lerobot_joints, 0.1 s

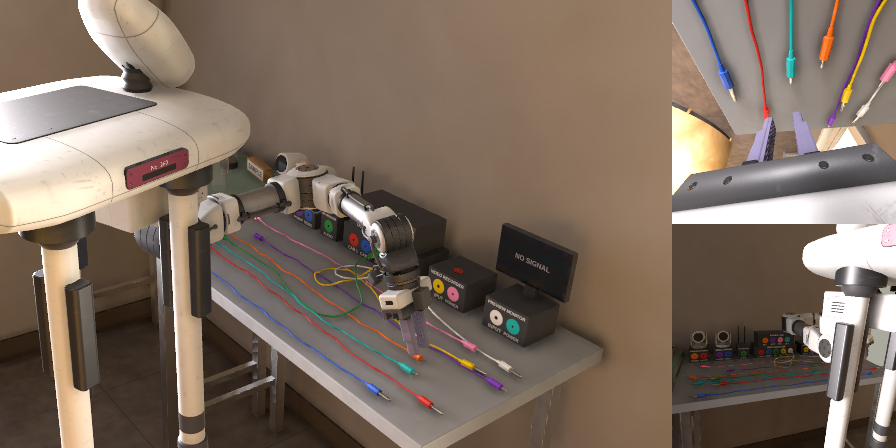R joints 12 93 83 116 -85 -76 -31, 381 -493 938, -5 -37 -93, 99 -14 0, 26. Torso joints 608. Base. Camera -817 -965 1729, 80 45 -40, 51 -86 6
{"j1.pos": 11.6, "j2.pos": 92.6, "j3.pos": 82.9, "j4.pos": 115.8, "j5.pos": -84.6, "j6.pos": -76.4, "j7.pos": -30.5, "grip.pos": 23, "t1.pos": 607.7, "forward.pos": 0.0, "left.pos": 0.0, "turn_left.pos": 0.0}

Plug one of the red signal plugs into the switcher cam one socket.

{"j1.pos": 16.8, "j2.pos": 90.6, "j3.pos": 85.3, "j4.pos": 112.3, "j5.pos": -83.5, "j6.pos": -73.7, "j7.pos": -24.9, "grip.pos": 23, "t1.pos": 613.3, "forward.pos": 0.2, "left.pos": -0.1, "turn_left.pos": 0.0}
